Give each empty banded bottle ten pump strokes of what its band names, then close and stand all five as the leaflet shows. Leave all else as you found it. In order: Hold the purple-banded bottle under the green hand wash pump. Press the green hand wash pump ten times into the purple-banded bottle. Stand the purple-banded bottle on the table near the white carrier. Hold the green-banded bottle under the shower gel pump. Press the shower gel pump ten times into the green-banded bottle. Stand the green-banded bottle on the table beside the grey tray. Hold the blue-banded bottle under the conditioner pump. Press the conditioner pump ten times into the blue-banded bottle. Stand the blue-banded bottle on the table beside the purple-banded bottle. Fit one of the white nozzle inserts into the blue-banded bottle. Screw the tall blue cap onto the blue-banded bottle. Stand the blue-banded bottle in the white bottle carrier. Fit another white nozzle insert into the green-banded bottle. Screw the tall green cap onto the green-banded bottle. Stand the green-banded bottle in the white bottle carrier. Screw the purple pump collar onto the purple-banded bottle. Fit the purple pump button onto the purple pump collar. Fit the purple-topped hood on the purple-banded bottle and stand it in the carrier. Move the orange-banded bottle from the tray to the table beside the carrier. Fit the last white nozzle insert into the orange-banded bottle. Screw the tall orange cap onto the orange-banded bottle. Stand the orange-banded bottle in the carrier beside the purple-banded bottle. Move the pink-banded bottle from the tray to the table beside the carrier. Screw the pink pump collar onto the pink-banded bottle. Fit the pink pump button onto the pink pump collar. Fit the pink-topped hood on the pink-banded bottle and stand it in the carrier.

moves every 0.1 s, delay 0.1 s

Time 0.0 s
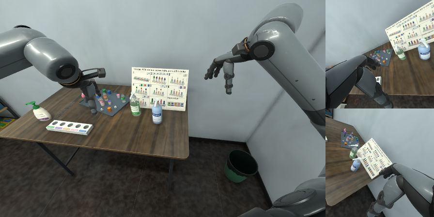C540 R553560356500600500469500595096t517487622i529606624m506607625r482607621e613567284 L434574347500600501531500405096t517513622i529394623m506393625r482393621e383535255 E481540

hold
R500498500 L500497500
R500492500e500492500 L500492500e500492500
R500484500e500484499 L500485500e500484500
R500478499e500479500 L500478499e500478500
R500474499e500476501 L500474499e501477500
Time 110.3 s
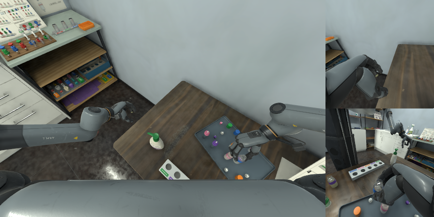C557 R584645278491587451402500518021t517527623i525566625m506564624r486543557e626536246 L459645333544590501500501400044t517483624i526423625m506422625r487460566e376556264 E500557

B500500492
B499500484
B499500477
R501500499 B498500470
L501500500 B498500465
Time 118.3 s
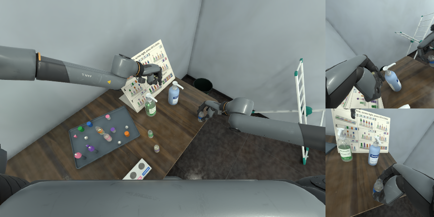C557 R553652337468594486485509598021t517527623i525565625m506564624r486543557e623564257 L497617367527596503432522430000t523456581i524453624m506456575r487460567e405536301 E500557

R471506553503532494500e459558528 L539493535509518501500
R472506549503531494500e452546534 L530496527508515501500
R474503540502526495500e454533532 L518505517507512500500
R477500529501520496500e461521527 L509514508505510499500
R482497519501512497500 L503519502504507499500
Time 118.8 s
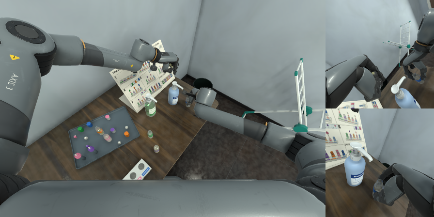C557 R539656364474596506541505591021t517527623i525565625m506564624r486543557e601592272 L516616383527596509413528459000t523456581i524453624m506456575r487460567e427540311 E500557

R486495513501505498500 L501518500503505499500
R492497507 L501511500
L500504500
R500499500
L500500499
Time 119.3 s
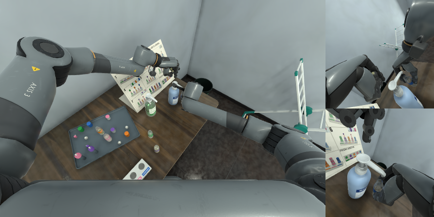C557 R533655371478597510551503586021t517527623i525565625m506564624r486543557e592594278 L517623384529595510410531468000t523456581i524453624m506456575r487460567e430548312 E500557

hold
R500500500
hold
hold
hold
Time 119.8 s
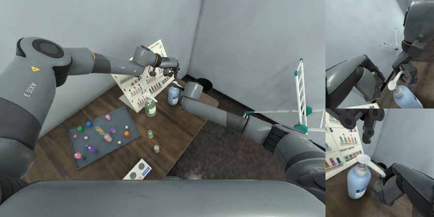C557 R533655371478597510551503586021t517527623i525565625m506564624r486543557e593594278 L517623384529595510411531468000t523456581i524453624m506456575r487460567e430548312 E500557

R498496499501500501500 L498506498
R496493498502500502500 L497513497
R496492498503500502500 L497516498
R496492498 L498515499
R498496499501500501500 L500509499
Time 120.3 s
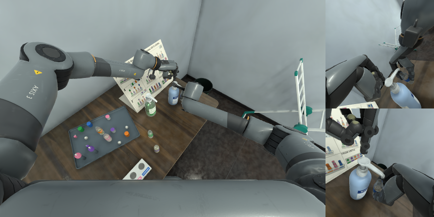C557 R532652370476596513551501586021t517527623i525565625m506564624r486543557e593595277 L516628383529595510411531468000t523456581i524453624m506456575r487460567e430551311 E500557

hold
hold
hold
hold
hold
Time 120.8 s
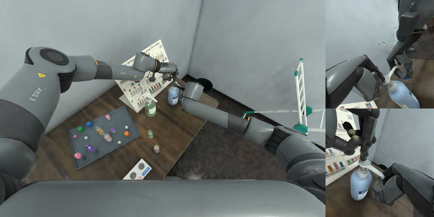C557 R531651370475596514551501586021t517527623i525565625m506564624r486543557e593595277 L516630383529595510411531468000t523456581i524453624m506456575r487460567e430553311 E500557

hold
hold
hold
R499499499 L500500499
R499499499500500499500 L500502499
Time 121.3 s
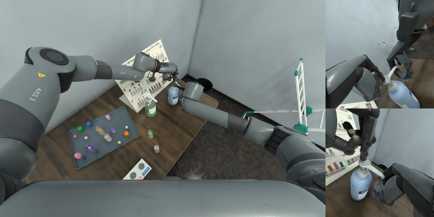C557 R531651370475596514551501586021t517527623i525565625m506564624r486543557e594595277 L516630383529595510411531468000t523456581i524453624m506456575r487460567e430553311 E500557

L500508500
L500513500
R500500500 L499517499
L499519499
L500517500
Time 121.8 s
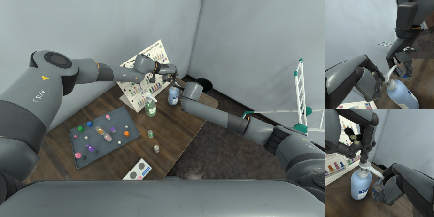C556 R531651370476596514551500586021t517527623i525565625m506564624r486543557e593595278 L516633384530595511411532468000t523456581i524452624m506456575r487460567e431556312 E500557

L500512500
L500505499
L500498500
L500494500
L500493500i500501500
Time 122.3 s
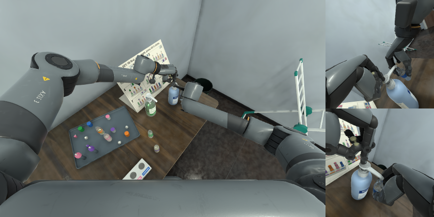C557 R531651370476596514551500586021t517527623i525565625m506564624r486543557e593595278 L516632383530595510411532468000t523456581i524452624m506456575r487460567e430556312 E500557

L500496500
L500499500
L500506499
L500512499
L499517499
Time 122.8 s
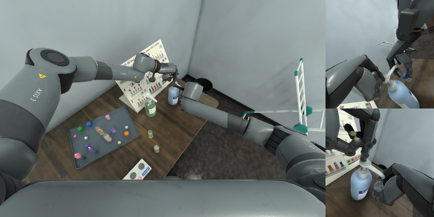C557 R531651370476596514551501586021t517527623i525565625m506564624r486543557e593595277 L516631383529595510411531468000t523456581i523453624m506456575r487460567e430554311 E500557

L500520499
L501517499
L500512499
L500505499
L500499499
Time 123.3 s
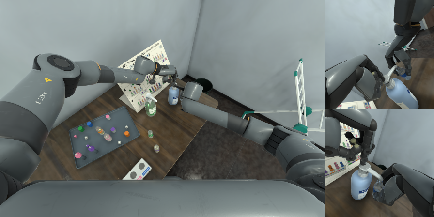C557 R531651370476596514551500586021t517527623i525565625m506564624r486543557e593595278 L516634384530595510411532468000t523456581i523453624m506456575r487460567e431557312 E500557

L500494499
L500492499
L500496499
hold
hold
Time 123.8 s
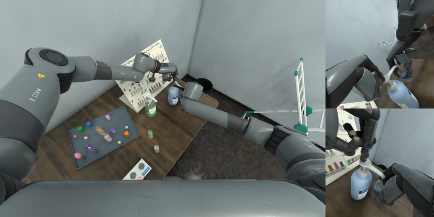C557 R531651370476596514551501586021t517527623i525565625m506564624r486543557e593595277 L516630383529595510411531468000t523456581i523453624m506456575r487460567e429553311 E500557

L500499500
hold
hold
L500501500
L500506500
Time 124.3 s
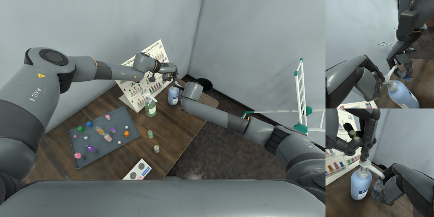C557 R531651370476596514551501586021t517527623i525565625m506564624r486543557e593595277 L516630383529595510411531468000t523456581i523453624m506456575r487460567e429553311 E500557

L500512500
L500517499
L500520499
L500517500
L500512500
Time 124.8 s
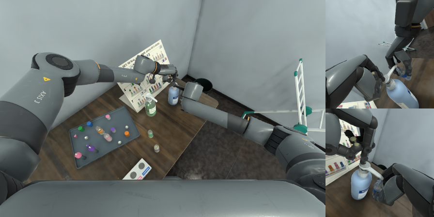C556 R531651370476596514551500586021t517527623i525565625m506564624r486543557e594595278 L516634384530595511411532468000t523456581i523453624m506456575r487460567e431557312 E500557

L500505499
L499499499
Rt502520494 L500494500
L500493500
L500496500
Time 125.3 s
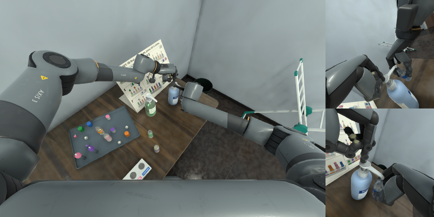C557 R531651370476596514551501586021t517527623i525565625m506564624r486543557e593595277 L516631383530595510411531468000t523456581i523453624m506456575r487460567e430555311 E500557

L500499500
L500505499
L500512499
L500517499
L500519499
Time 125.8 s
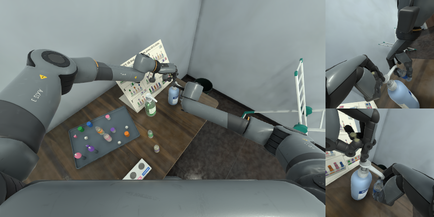C557 R531651370476596514551500586021t516527623i525565625m506564624r486543557e593595278 L516632383530595510411531468000t523456581i523453624m506456575r487460567e430555312 E500557

L500517499
L500512499
L500505499
L500499499
L500494499
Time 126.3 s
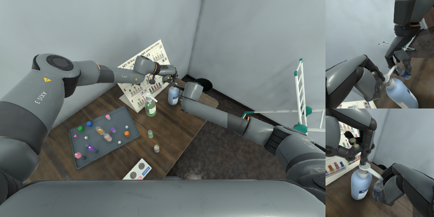C557 R531651370476596514551500586021t516527623i525565625m506564624r486543557e593595278 L516633383530595510411532468000t523456581i523453624m506456575r487460567e431557312 E500557

L500492499
L500496500
L501499500
L501506500
L500512500
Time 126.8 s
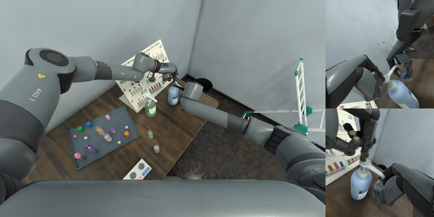C557 R531651370476596514551501586021t516527623i525565625m506564624r486543557e593595277 L516630383529595510411531468000t523456581i523453624m506456575r487460567e429554311 E500557

L499516499
L499519499
L500517500
L500512500
L500505499
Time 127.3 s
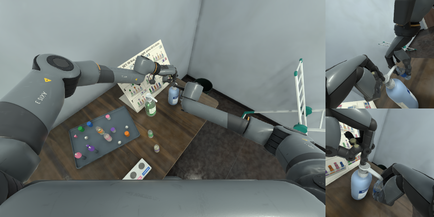C557 R531651370476596514551500586021t516527623i525565625m506564624r486543557e593595278 L516634384530595510411532468000t523456581i523453624m506456575r487460567e431558312 E500557

L500499500
L500494500
L499492499
L499496500
hold
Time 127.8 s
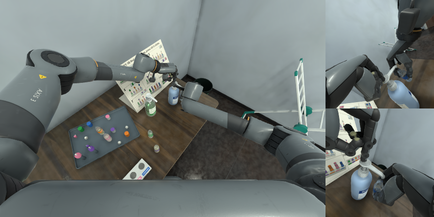C557 R531651370476596514551501586021t516527623i525565625m506564624r486543557e593595277 L515631383529595510411531468000t523456581i523453624m506456575r487460567e429554311 E500557

L501505500
L501512499
L500517498
L500519499
L500517499500501501500
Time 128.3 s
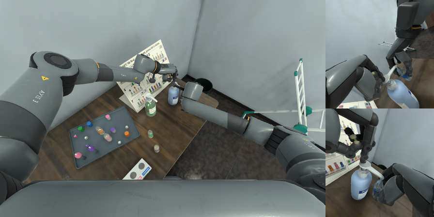C557 R531650370476596514551500586021t516527623i525565625m506564624r486543557e594595278 L516633384530595511411532468000t523456581i523453624m506456575r487460567e430556312 E500557

L500512499
L500505499
L500499499
L500494499
L500492499
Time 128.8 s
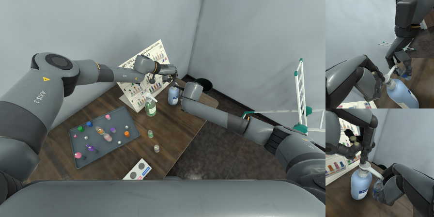C557 R531651370476596514551500586021t516527623i525565625m506564624r486543557e593595278 L516632383530595511411532468000t523456581i523453624m506456575r487460567e430556311 E500557

L500496499
L500498500
hold
hold
Rt504520494
